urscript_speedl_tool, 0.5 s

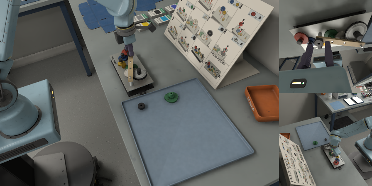R -94 492 676, 1 100 0, 38 0 -92, 34. Base. Camera 589, -9 73 68, 99 12 0

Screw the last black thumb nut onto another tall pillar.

speedl(in_tool([-0.020, 0.075, -0.030, 0.00, -0.01, -1.41]), a=5)
rq_move(134)
set_base([0.000, 0.000, 0.000])
